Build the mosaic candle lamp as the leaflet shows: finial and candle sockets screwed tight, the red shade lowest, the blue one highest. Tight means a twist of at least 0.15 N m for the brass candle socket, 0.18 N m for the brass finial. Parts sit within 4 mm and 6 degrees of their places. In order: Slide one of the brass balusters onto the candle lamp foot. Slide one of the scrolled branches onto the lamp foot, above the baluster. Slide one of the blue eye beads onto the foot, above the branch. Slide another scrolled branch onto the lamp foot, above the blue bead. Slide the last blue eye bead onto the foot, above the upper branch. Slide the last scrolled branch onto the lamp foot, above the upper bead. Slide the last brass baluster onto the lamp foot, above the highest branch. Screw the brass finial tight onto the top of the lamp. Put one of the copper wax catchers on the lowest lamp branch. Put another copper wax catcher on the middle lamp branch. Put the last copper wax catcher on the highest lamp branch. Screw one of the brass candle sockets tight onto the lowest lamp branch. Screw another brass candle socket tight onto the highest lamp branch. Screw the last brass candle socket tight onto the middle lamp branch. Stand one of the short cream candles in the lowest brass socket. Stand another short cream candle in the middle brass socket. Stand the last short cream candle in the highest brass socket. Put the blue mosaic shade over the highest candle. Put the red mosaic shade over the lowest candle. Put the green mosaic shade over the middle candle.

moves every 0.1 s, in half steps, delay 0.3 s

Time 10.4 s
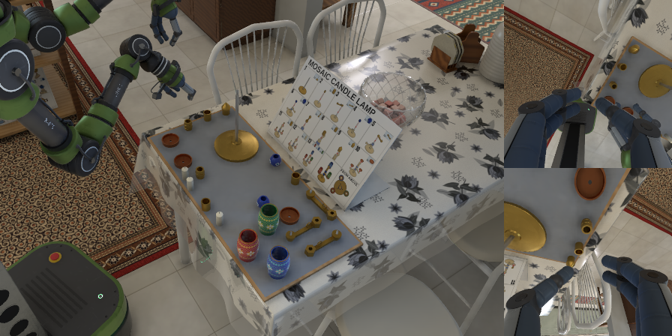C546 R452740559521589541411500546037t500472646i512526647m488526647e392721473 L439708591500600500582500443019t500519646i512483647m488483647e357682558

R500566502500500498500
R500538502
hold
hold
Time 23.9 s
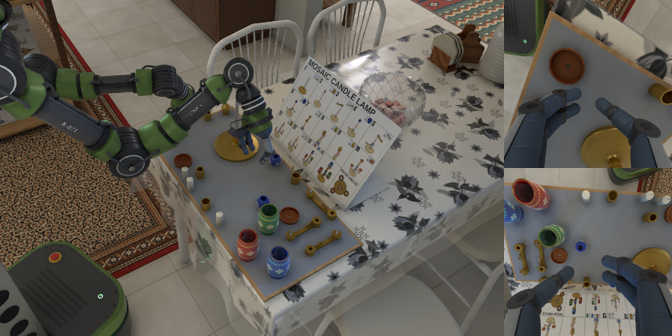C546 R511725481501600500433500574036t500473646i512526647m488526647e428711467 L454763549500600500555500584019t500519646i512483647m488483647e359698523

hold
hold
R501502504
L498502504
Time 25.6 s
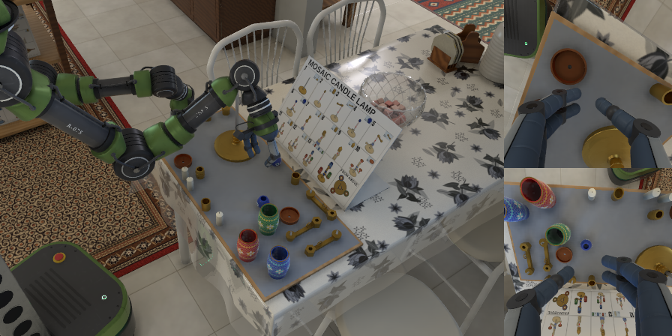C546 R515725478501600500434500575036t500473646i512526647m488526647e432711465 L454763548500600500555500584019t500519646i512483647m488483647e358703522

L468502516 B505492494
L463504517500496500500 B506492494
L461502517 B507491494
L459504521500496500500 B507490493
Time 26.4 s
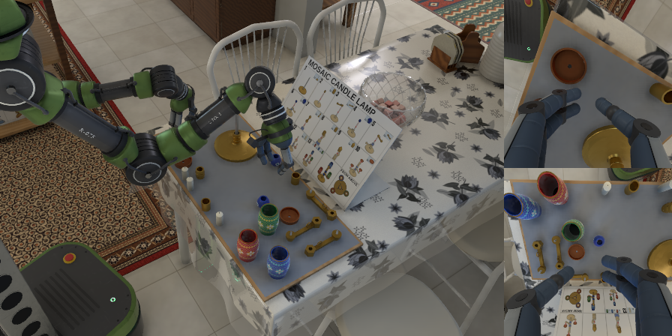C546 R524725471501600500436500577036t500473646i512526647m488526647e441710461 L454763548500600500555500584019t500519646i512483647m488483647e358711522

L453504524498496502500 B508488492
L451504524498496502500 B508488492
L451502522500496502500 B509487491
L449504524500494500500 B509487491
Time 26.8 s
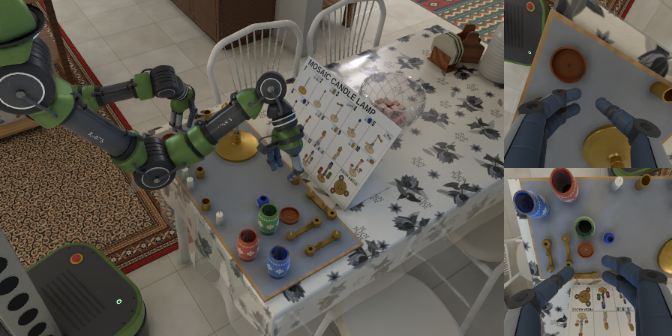C546 R530725465501600500438500579036t500473646i512526647m488526647e447710457 L454763548501600500555499583019t500519646i512483647m488483647e359715521

L448504526 B509487491
L446504525500496500500 B509487490
L444502525500496500500 B510487490
L445502523500494502500 B510487491
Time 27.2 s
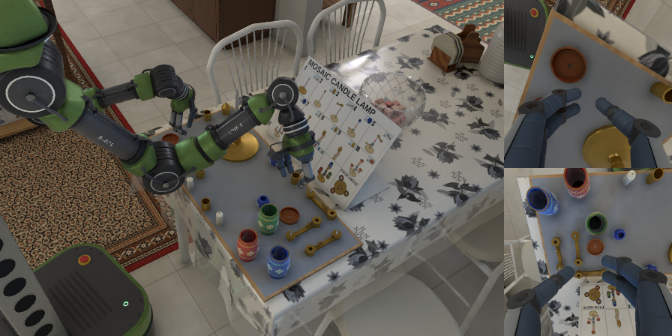C546 R537725460501600500441500580036t500473646i512526647m488526647e453710454 L454763548500600500555500584019t500519646i512483647m488483647e360719520

L445502521 B510488492
L443498519502496500500 B510488491
L441498519502496500500 B510487490
L441496519502494500500 B510485489
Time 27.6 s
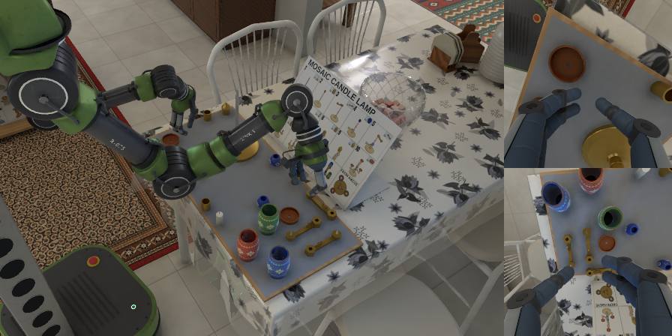C546 R544725453501600500443501582036t500473646i512526647m488526647e460711448 L455763549500600499555500584019t500519646i512483647m488483647e361722518

L441496519500494500500 B510484489
R499500496 L441498521500494500500 B509484489
L440500525 B509484490
L438500524500496500500 B510485490
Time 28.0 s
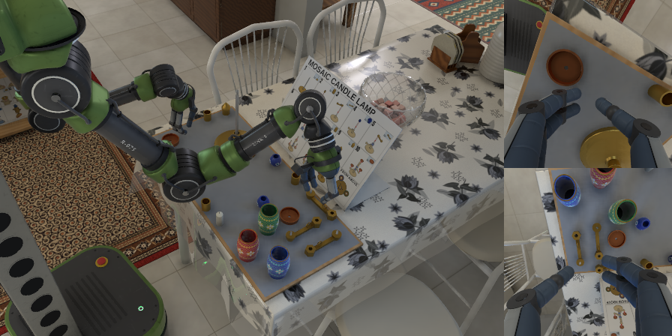C546 R551725448501600500445500584036t500473646i512526647m488526647e467711444 L454763550500600500555500584019t500519646i512483647m488483647e361724516

L438500526500494500500 B510486490
L440500525 B510486490
L440500525500494502500 B510486490
L443498523 B510486490
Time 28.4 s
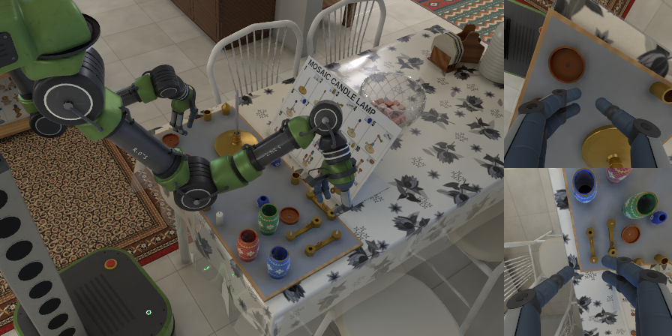C546 R558726439501600500448500585036t500473646i512526647m488526647e474711439 L454763549500600500555500583019t500519646i512483647m488483647e362726514

L443498523500496500500 B509486490
L443500523500496500500 B509486490
L443500523500494500500 B509487491
L445498523 B509487491
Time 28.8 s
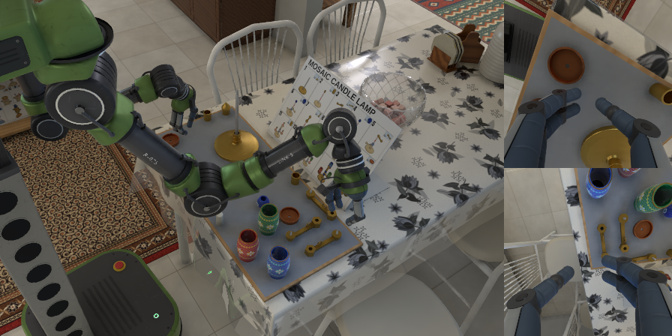C546 R565726432501600500451500587036t500473646i512526647m488526647e481711434 L454763549500600500555500584019t500519646i512483647m488483647e364726511

L447500521500496500500 B509487491
L449500522502496500500 B509487491
L449500520502496500500 B508488491
L449500520500496500500 B508489492
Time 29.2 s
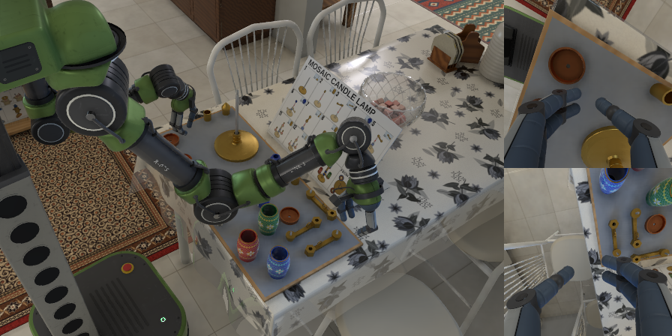C546 R571726424501600500453500588036t500473646i512526647m488526647e487711429 L454763549500600499555501584019t500519646i512483647m488483647e365727507

L451498520500496500500 B508489492
L453498520500496500500 B508489492
L455498518500496500500 B507489493
L458500517500496500500 B507490493
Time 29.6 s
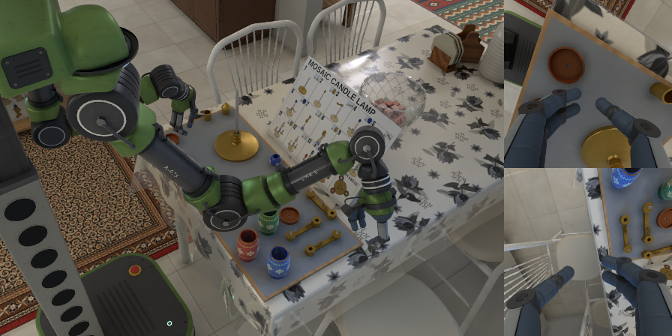C546 R577726417501600500456500590036t500473646i512526647m488526647e493711424 L454763549500600500555500583019t500519646i512483647m488483647e366726503

L460500515500496500500 B507491493
L460500515 B506491493
L462500515500496500500 B506491494
L464498513 B506492495
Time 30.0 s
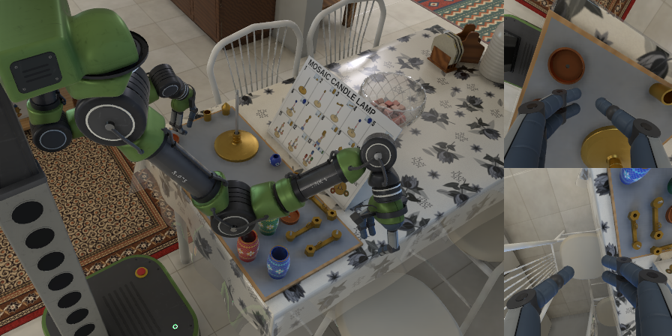C546 R581726412501600500458500591036t500473646i512526647m488526647e497711420 L454763549500600499555500584019t500519646i512483647m488483647e368725499

L468498514 B505493495
L470500514500498500500 B504493495
L470500512 B504493495
L475498509502498500500 B504494496
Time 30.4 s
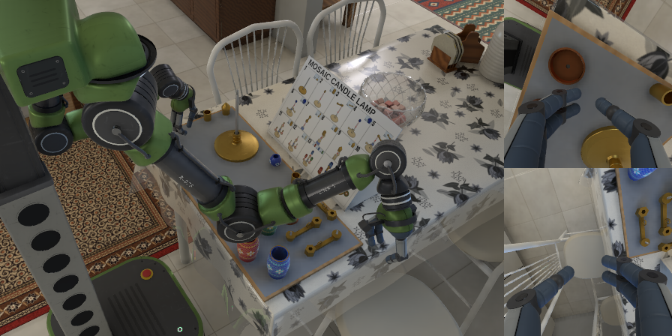C546 R585726407501600500459500591036t500473646i512526647m488526647e501711417 L454763549500600499555500584019t500519646i512483647m488483647e369725495

L477498509502498500500 B504495496
L479500507 B504496497
L481502508500498500500 B503496497
L485500506 B502497498
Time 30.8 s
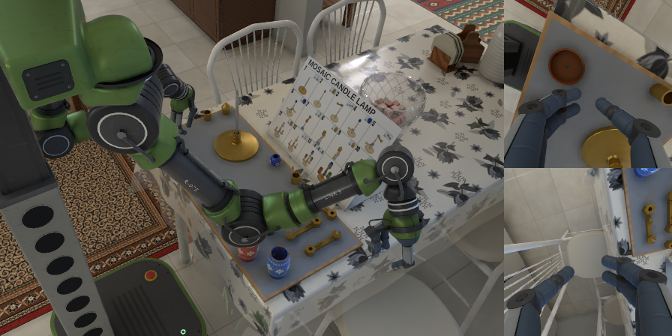C546 R587726403501600500461500592036t500473646i512526647m488526647e504711414 L454763549500600500555500584019t500519646i512483647m488483647e371724491

L487498504500498500500 B502497498
L487498504
B501498499
L494500503
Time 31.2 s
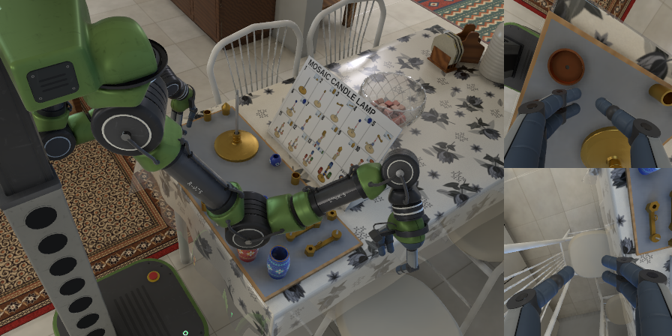C546 R589726400501600500461500592036t500473646i512526647m488526647e506711413 L454763549500600500555500584019t500519646i512483647m488483647e372723489

hold
hold
hold
L513492490
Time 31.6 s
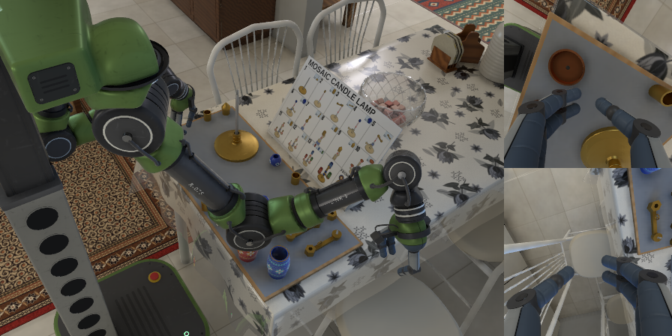C546 R590726399501600500462500592036t500473646i512526647m488526647e506711412 L454763549500600500555500584019t500519646i512483647m488483647e373723488

L531482476500502500500
L554472459500504500500
L568470444500506500500
L580472430500508500500
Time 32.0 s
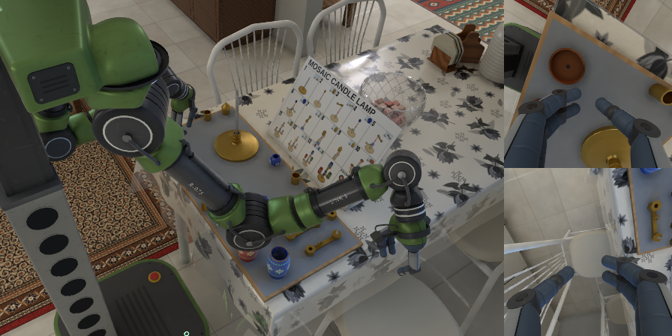C546 R590726399501600500462500592036t500473646i512526647m488526647e506711412 L455763548500600500555500584019t500519646i512483647m488483647e373723488

L585476418498508500500
L586482410498510498500
L583488406498510498500
L581492404498510500500
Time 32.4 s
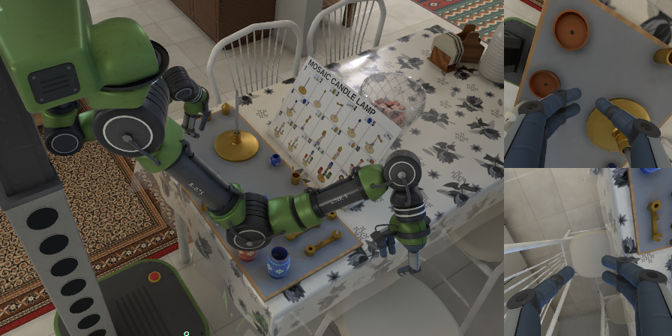C546 R590726399501600500462500592036t500473646i512526647m488526647e506711412 L467758538500600501558500582019t500519646i512483647m488483647e378725496

L583496406498510500500
L586498408498510500500
L590500413498512500500
L595498421500512500500
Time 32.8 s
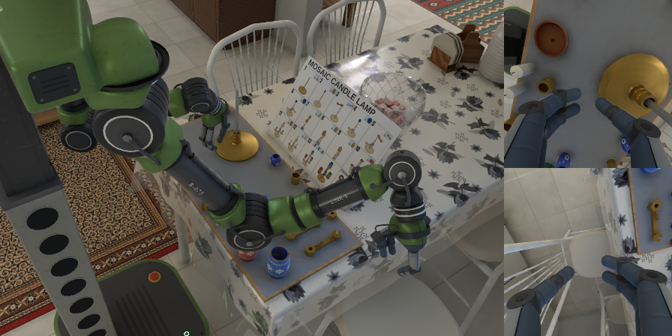C546 R590726399501600500462500592036t500473646i512526647m488526647e506711412 L483756522500600500563500578019t500519646i512483647m488483647e388726501

L600498428500512498500
L607498437498512498500
L612498446498510498500
L617498457498510498500
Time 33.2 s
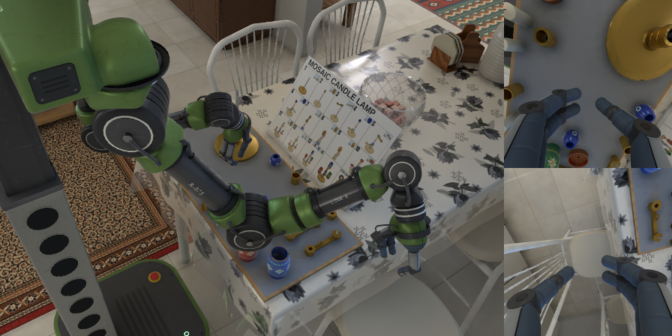C546 R590726399501600500462500592036t500473646i512526647m488526647e506711412 L500756507499600501568500573019t500519646i512483647m488483647e404726501

L618498461498510498500
L618500463498512498500
L618504463500510498500
L616510461500510498500
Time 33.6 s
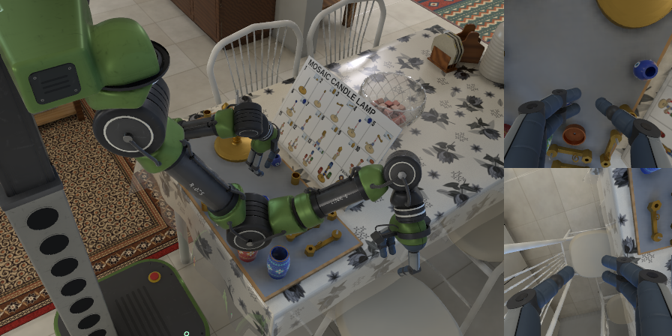C546 R590726399501600500462500592036t500473646i512526647m488526647e506711412 L520756497499600500573500569019t500519646i512483647m488483647e422722498

L612516458500510498500
L603522455498508498500
L590526457498506498500
L569526465498506498500
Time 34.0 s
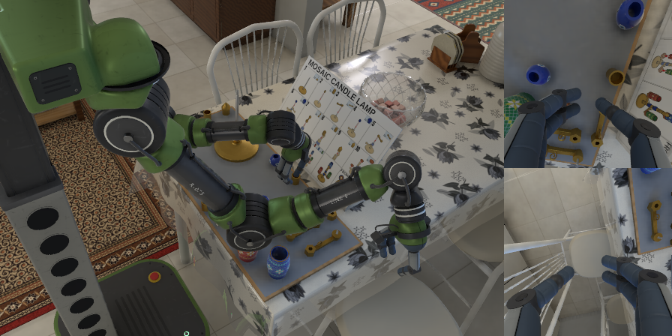C546 R590726399501600500462500592036t500473646i512526647m488526647e506711412 L542757491499600500577500564019t500519646i512483647m488483647e441713494

L548520474
L524512485
L509504493
hold
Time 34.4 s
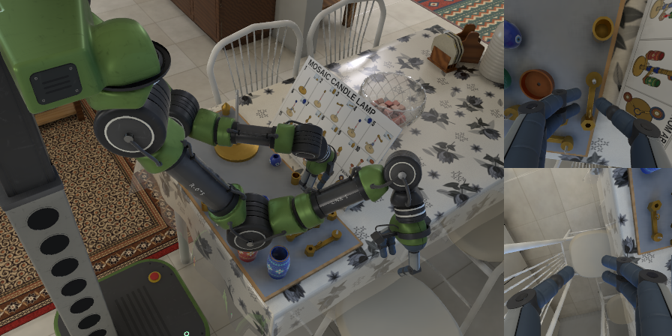C546 R590726399501600500462500592036t500473646i512526647m488526647e506711412 L558762483499600500579501561019t500519646i512483647m488483647e458701489

hold
hold
hold
hold
L496494499
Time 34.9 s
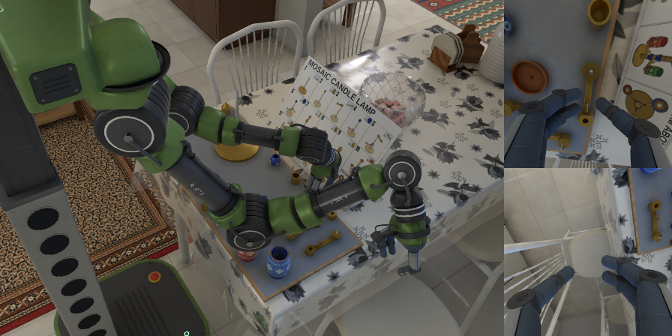C546 R590726399501600500462500592036t500473646i512526647m488526647e506711412 L560763482500600500580500560019t500519646i512483647m488483647e461697488

hold
L498494500
hold
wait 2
L496500501
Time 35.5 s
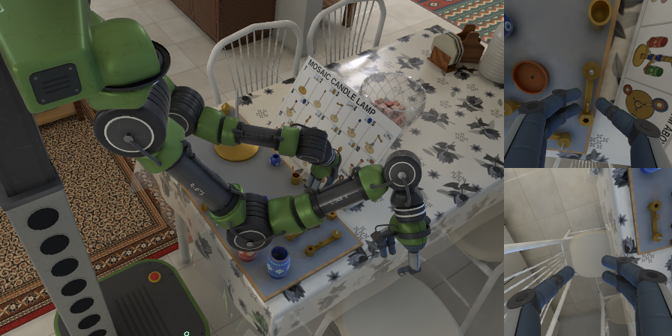C546 R590726399501600500462500592036t500473646i512526647m488526647e506711412 L560763482500600500580500560019t500519646i512483647m488483647e461697488

L498514500
L498528498502502498500
L498542498
L498546500
L498544502500500500500
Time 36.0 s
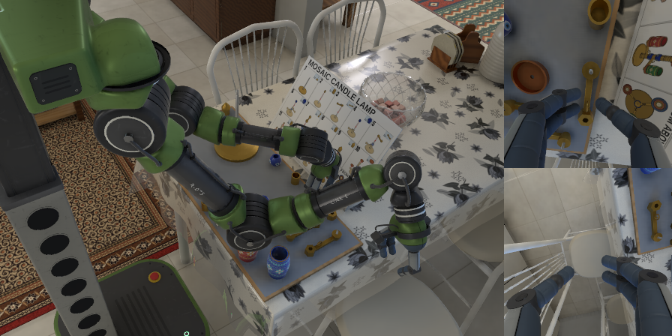C546 R590726399501600500462500592036t500473646i512526647m488526647e506711412 L560763482500600500580500560019t500519646i512483647m488483647e461697488

L498536502
L496524501
hold
hold
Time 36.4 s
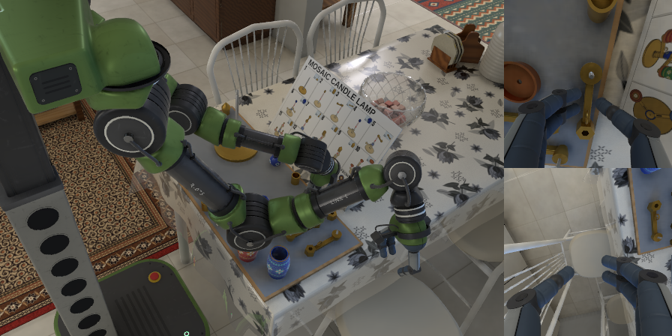C546 R590726399501600500462500592036t500473646i512526647m488526647e506711412 L561772481500600501580500560019t500519646i512483647m488483647e464694487

hold
hold
Lt500495500i500505500m500505500
L496502499
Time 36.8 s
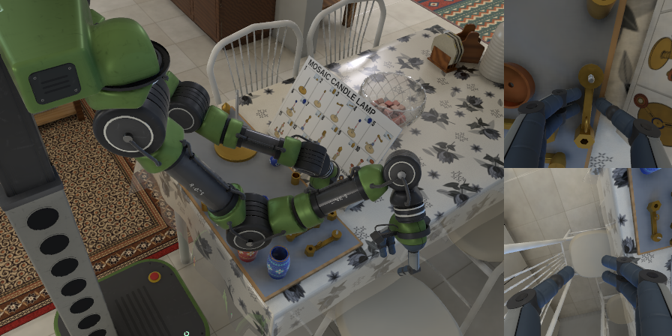C546 R589726399501600500462500592036t500473646i512526647m488526647e506711412 L561774482500600501580499560019t500518646i512483647m488483647e465692487

Lt500495500
Lt500494500i500506500m500506500
Lt500494500i500501500m500506500
L492500499t500494500m500503500
Lt500492496i500506497m500506497
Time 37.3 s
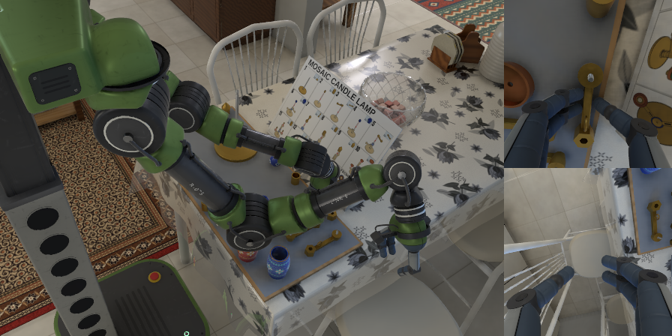C546 R590726399501600500462500592036t500473646i512526647m488526647e506711412 L561774481500600501580499560013t500516646i512486647m488485647e465692487

Lt500484492i500513495m500512494
L494500501t500478487i500518492m500517491
Lt500479489i500516493
L496496501i500516493
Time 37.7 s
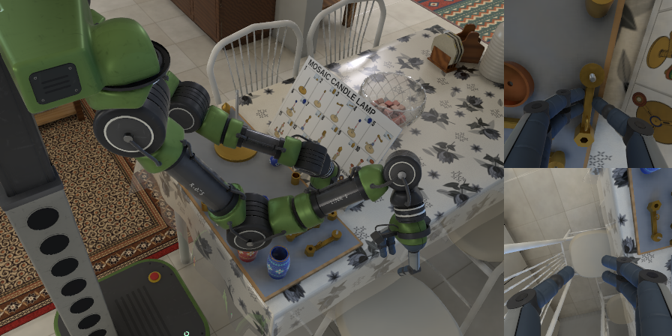C546 R590726399501600500462500592036t500473646i512526647m488526647e506711412 L561774481501600501580499560009t500513647i512487647m488488648e465692487

L496492501i500517493m500517493
L496476501
L496458501500498500500
L489442507500492500500
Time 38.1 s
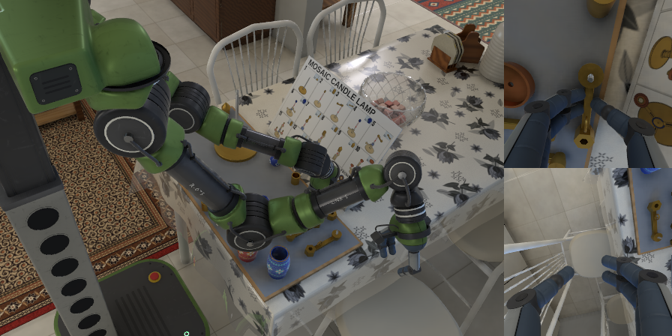C546 R590726399501600500462500592036t500473646i512526647m488526647e506711412 L561774481500600501580500560006t500512645i512489646m488489646e465692487

L476436515500482500500
L451444534502466500500
L427460553502452502500
L407478567501442504500
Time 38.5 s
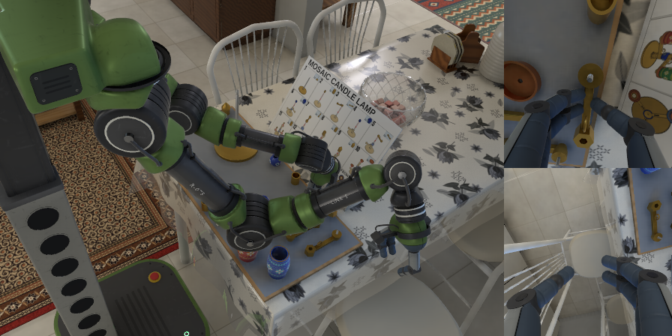C546 R590726399501600500462500592036t500473646i512526647m488526647e506711412 L560769482500600501579500561006t500512645i512488647m488488647e463695488

L400488574501436504500
L397494575503432504500
L397498575503432504500
L404500570503438504500
